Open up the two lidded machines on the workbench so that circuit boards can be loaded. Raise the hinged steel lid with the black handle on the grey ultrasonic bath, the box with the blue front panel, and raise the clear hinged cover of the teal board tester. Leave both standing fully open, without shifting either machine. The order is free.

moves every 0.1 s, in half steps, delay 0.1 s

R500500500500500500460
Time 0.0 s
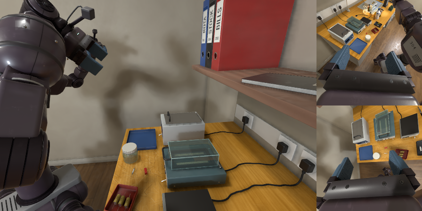C521 R454509373562572532512532406094e435539299 L400502502548542423414505449094e327553544

R501506494496496501460e491504493
R505512483492490499460e472512480
R509524470488482498500e446520466
R513536457481476497460e426528457
R517544453477472498460e414524455
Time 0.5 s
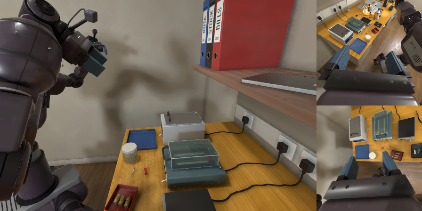C521 R456515367558574533524523406050e425543292 L400502502548542423414504449094e327553544

R519546454477472498500e414520459
R521548456477472498500e417512465
R524550462477472496500e425506472
R527556465475472496500e445514483
R528558471475472496500
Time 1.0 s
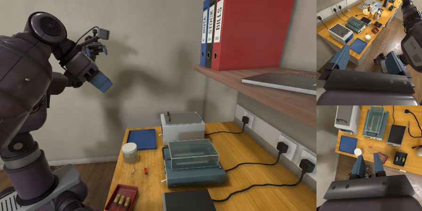C521 R462528356551580531549502413024e405547284 L399502502548542423414505449094e327553544

R533562478477470498500
R536566484477470498500
R537570492475472496500
R541572502475472496500
R545576513477472496500
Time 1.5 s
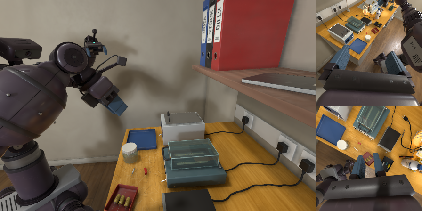C521 R472547353546585526571483431024e402553285 L399502502548543423414505449094e327553544

R544580523477474494500
R542584534475474494500
R539586542475474496500
R537586551477474496500
R536584557477474496500e558482519
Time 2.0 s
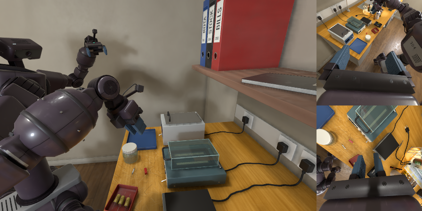C521 R483573363544588517585466460024e411553288 L400502502548543423414504449094e327553544

R534582559477474496500e567472524
R536580561477474496500
R540578560477474494500
R546578557477474494500
R544570548479476495500
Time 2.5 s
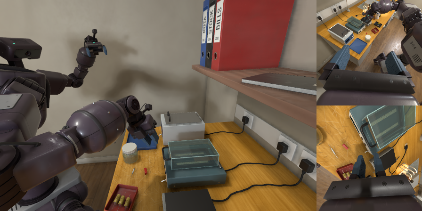C521 R494595378544589508589456491024e432545297 L400502502548543423414504449094e326553543

R540556534481480497500
R530540522486484498500
R520528511489488498500
R511518504494492499500
hold
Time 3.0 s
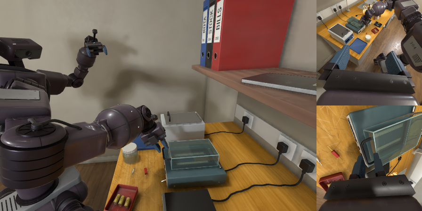C521 R500604382545589503589455507024e442541305 L400502502548543423414504449094e326553543

hold
R498502500500500498500
R491518497499498496500
R489536494501496494500
R499540494501496494500
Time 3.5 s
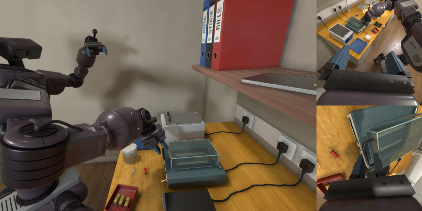C521 R499607382547588504588452508024e441543304 L400502502548543423414504449094e327553543

R512536498501498494500
R516526501
R511518502
hold
R502502500
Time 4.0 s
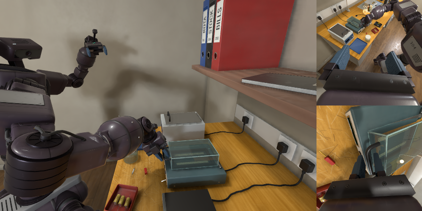C521 R501614382550587505586450509024e442547305 L400502502548543423414504449094e327553543

hold
R500500500500500500483
hold
hold
hold
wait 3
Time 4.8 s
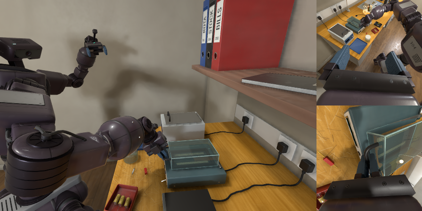C521 R502613382550586505586450509008e442547305 L400502502548543423414504449094e326553543

hold
R498496498500500500500
R500484500500500498500
R506462499499500496500
R512442500501500496500
R523424502501500494500
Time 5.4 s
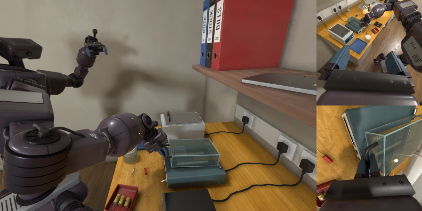C521 R504604382552585506585448508008e442544305 L400502502548543423414504449094e327553543

R535412502500500490500
R547406505501500484500
R558408505501500482500
R568414507501500482500
R579420510503500481500
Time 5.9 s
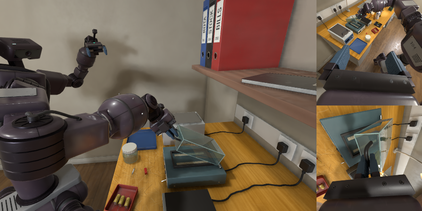C521 R517583383562578506578437507008e444537306 L399502502548543423414505449094e326553543

R585428511503498479500
R591436512502498477500e527466528
R595446513502498475500
R600456514502498475500
R596468515502498475500
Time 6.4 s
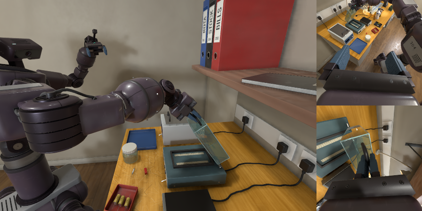C521 R542567385577564507564423505008e452528315 L399502502548543423414505449094e327553544

R583478515500498478500
R573486515501496480500
R569492513501496480500e525508532
R565498512501496482497e523538529 Le502502502
R562502510501498484505e525558530
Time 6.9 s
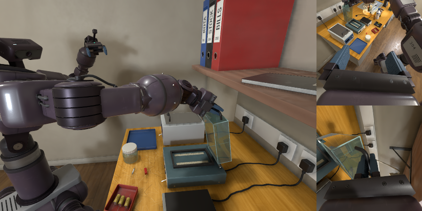C521 R564563387588548507548412503008e459527325 L400502502548543423414504449094e327553544

R564506510501496484500
R567512512501496482500
R560516510499498484500
R548518510500498488516
R534516509498498490500
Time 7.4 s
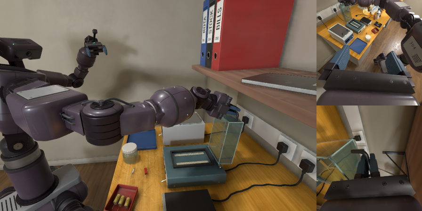C521 R579565389593536509536407503022e465544335 L400502502548543423414504449094e327553544

R523512504
R512506502499500496500
R504504501
hold
hold
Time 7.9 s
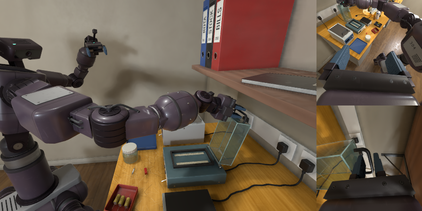C521 R582566390594533509533406503024e466547338 L400502502548543423414505449094e327553544

R480496499501500504500
R454490501501500508540
R425488510500500512540
R405490525499500516540
R395500541499498520540
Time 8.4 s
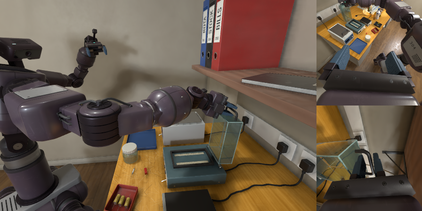C521 R567563391591540508540408504022e462537329 L399502502548543423414505449094e327553544

R395510549499498520540
R396528557500500522540
R404546560502500526540
R413554565504500526537
R416560568510502527500
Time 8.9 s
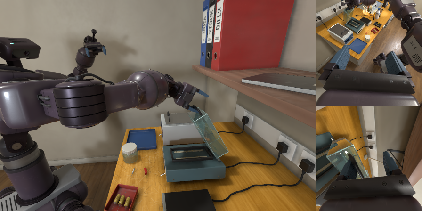C521 R539560402585552502552415512082e460524326 L398502502548542423414505449094e326554543

R420560580521500529500
R415558591528498534500
R408548598532496537500
R414528583525498528500
R414528569516498524500
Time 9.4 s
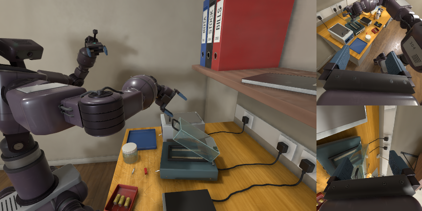C521 R514571422572569504569428507094e465538334 L399502502548543423414505449094e327553544

R418532570508500523500
R421538574504500522500
R425540573501500520500
R428544568499500518500
R434550569499500518500
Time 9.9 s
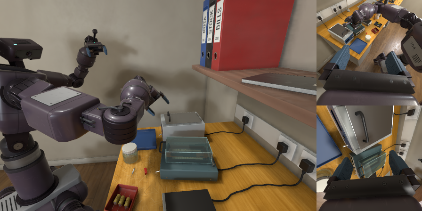C521 R495580440560580504580440506094e470554352 L399502502548543423414505449094e327553544

R449556563499500516500e506536564
R468556550498500514500e504524548
R489546530500500510500
R500538514499500508500
R505522505
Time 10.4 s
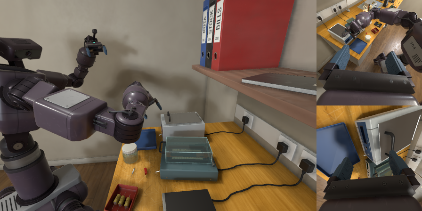C521 R488594451550587503586450506094e470562364 L400502502548543423414505449094e327553544

hold
R500502500
hold
hold
hold
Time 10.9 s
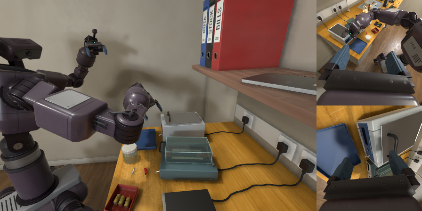C521 R488594451550587503586450506094e470563364 L400502502548543423414505449094e327553544

R521522491501498492500
R542546483502498486500
R547554488501500484500
R540544498502500486500
R527530504500500490500
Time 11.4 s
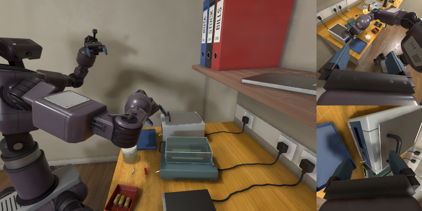C521 R497604449559581505581441506094e469565360 L400502502548543423414504449094e327553544

R520514501501500494500
R516490501
R514470500
R517450503
R523440502500500500460
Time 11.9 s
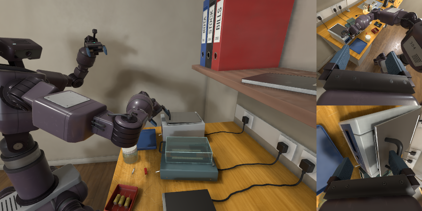C521 R502598449561579505579438506093e470563361 L399502502548543423414505449094e327553544

R531436503500500500460
R539434504500498500460
R551430504500498500500
R565428504499500496500
R574432506501500494460
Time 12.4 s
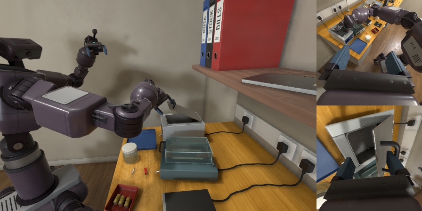C521 R513582450563578505578437507068e473553363 L399502502548543423414505449094e327553544

R576436506501500492460
R576444504500500490500
R568450505502500486500
R549448504503500479500
R533442503502500473531
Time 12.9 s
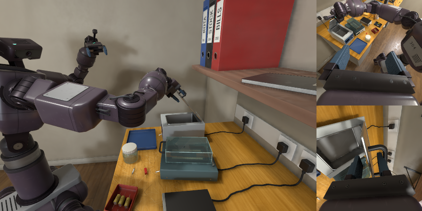C521 R532565452573568506568427506028e475547367 L400502502548543423414504449094e327553544

R524446500503500469500
R527456502503500467500
R543466503503502467500
R558468505503502469500
R558478505502500473500
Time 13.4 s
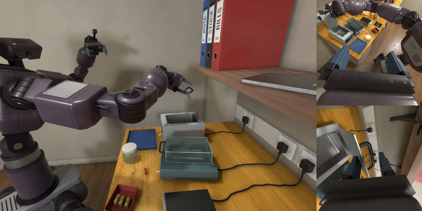C521 R542555453588547507546411503062e475545368 L400502502548543423414504449094e327553544

R551486504502500475500e502496510
R548490506502500477500e506464509
R540494508501500482500e508436509
R535496504502500486500e506428511
R533500503502500488500e503432516
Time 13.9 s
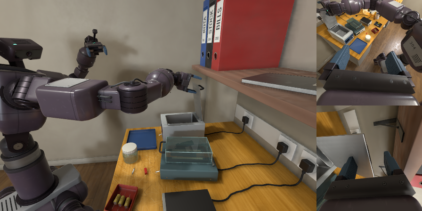C521 R554552454595529508529404502070e477534371 L400502502548543423414504449094e327553544

R535500502502500488500e500436522
R537506502500500490500e499446531
R535508502499500492500e499466529
R529508501e499488520
R518506501
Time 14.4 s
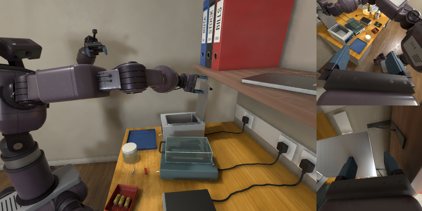C521 R564553455598520508520402502070e477523378 L400503502548542423414504449094e327553543

hold
hold
hold
hold
hold
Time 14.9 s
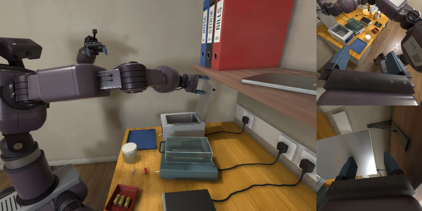C521 R564553455598521508521402502070e477523379 L400502502548543423414504449094e327553544

R477498496501500506500
R452496490500500512500
R425496478501502516500
R407504466500504522460
R402516457498504525460
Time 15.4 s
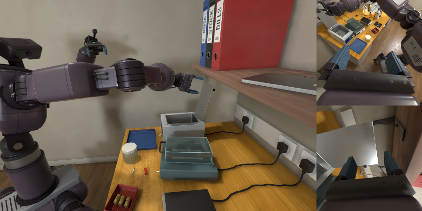C521 R549553450594532506532405501070e475518369 L400502502548542423414504449094e327553543

R405524451498502525460
R410530442500502526460
R413534437500504526472e480476438
R416538434500504524500e479478443
R418544434498504525500e476480441
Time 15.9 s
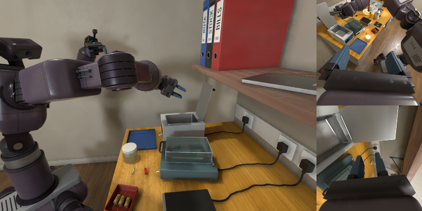C521 R525561435585553504553415500028e470512351 L399502502548542423414505449094e327553544

R424550431498504527500e474484439
R428548429500504526500e471482444
R429554426500504526500
R432558430498502527500
R438562429498504527500
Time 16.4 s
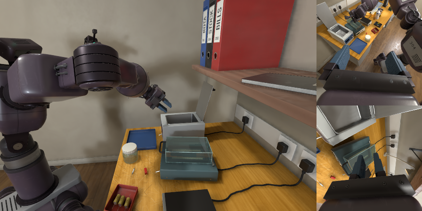C521 R505575416570572501572430499024e462508336 L400503503548542423414504449094e327553544

R442564426500504524500
R448572429500504524500
R455576434498502525500
R469574444500502522500
R483566456499502518500
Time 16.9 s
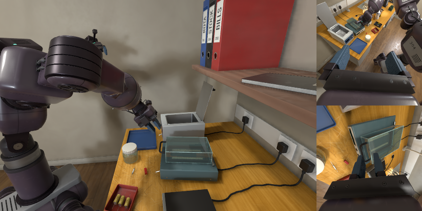C521 R491596396551586498586449496024e456505328 L400502502548543423414504449094e327553544

R498554474500502514500
R504540489500502510500
R506520497499502506500
R502506500
R500500500
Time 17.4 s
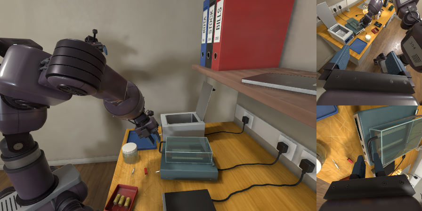C521 R492603394545589497589455495024e458507329 L400502502548543423414505449094e327553544

hold
R502504500
R508518497499502496500
R515534492501504492500
R519540493
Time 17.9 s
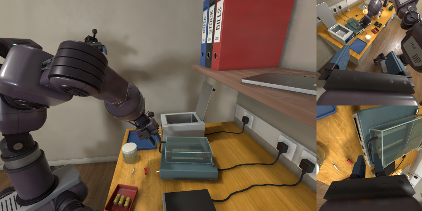C521 R494608393548588497587452494024e459509330 L400502502548543423414504449094e327553544

R520538497499502496500
R516526499499500496500
R510516498500500498476
R506506499
R504502499
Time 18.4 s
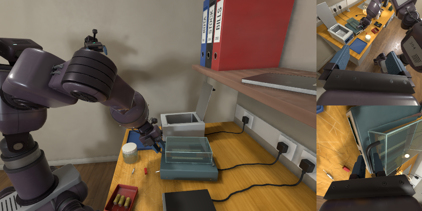C521 R497613392550587496586450494019e462513333 L400502502548543423414505449094e327553544

hold
hold
R497504496
R499504492502498502500
R501504484502496500500
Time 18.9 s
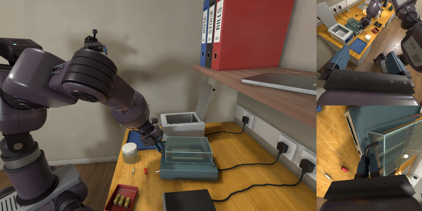C521 R498612392550587497587450495008e462512332 L400503503548542423414504449094e327553544

R504504473500494500500
R508504462500492500500
R511504458498492500500
R513504457498492500500
R512504462498496500500
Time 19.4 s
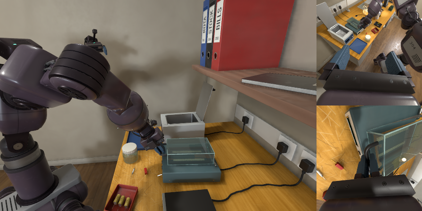C521 R499612386550587503587450503008e458509328 L399502502548542423414505449094e327553544

R511504468498498500500
R511502470498500500500
R508504474498500498500
R509504478498502498500
hold
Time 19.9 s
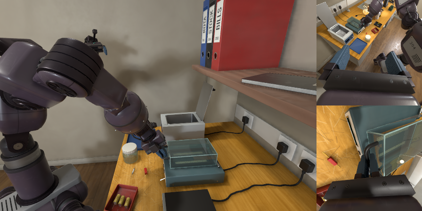C521 R500612382550587505586450508008e456507326 L399502503548542423414504449094e327553544

hold
hold
hold
R509504482
R513504480
R513504480
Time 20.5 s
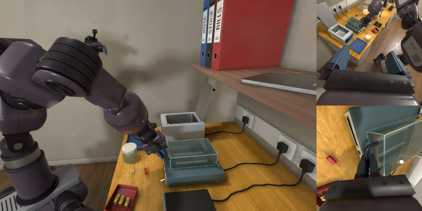C521 R500612381549587506586450509008e456507326 L399502503548542423414505449094e327553544

hold
R507502491
R504502497500506500506
hold
R502502498
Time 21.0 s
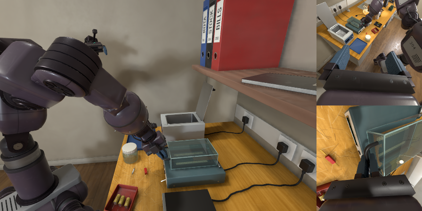C521 R501613381549587506586450509008e456507326 L399502502548543423414505449094e327553544

hold
hold
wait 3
R504490499500504498500
R504474501499504496500
R512450502501504494500
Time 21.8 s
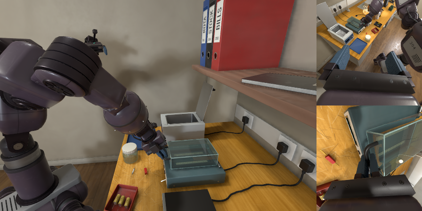C521 R501610381550586505586450509008e455506325 L400502502548543423414504449094e327553544

R519432503501502494500
R531416503500504490500e470474475
R543408505502504486500e472480476
R556406505501504484500e477484481
R566410506501504482500
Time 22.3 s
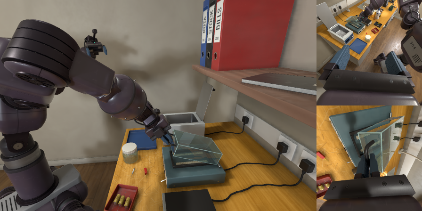C521 R512586382560580506580440508008e447499320 L399502502548542423414505449094e327553543

R574416506503504481500
R582422507503502479500
R588432508503502479500
R592440507502504477500
R599450508502502475500
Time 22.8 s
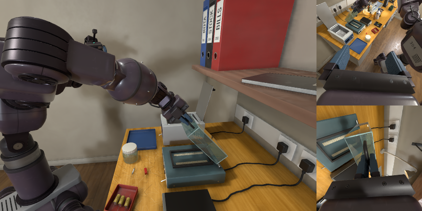C521 R533569384572569507569428506008e449500321 L399502502548543423414505449094e327553544

R603460508502502475500
R603472508502502473500
R603480508503500471500
R599490508504500473500
R594498507502500475500
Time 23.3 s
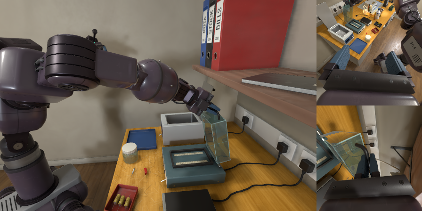C521 R563562386587548508548412504008e459507331 L400502502548543423414504449094e327553544

R582504507502500477500
R572508505501500480500
R555510503501500484500
R543508501500500488513
R528504499499500492500e514512524
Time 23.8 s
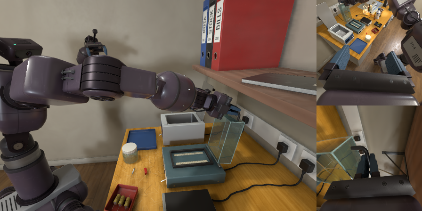C521 R579565388593535509535406503008e467516341 L400502502548543423414505449094e327553544

R520500499499502494500
R510498498
R504496497500500498500
R496504503
hold
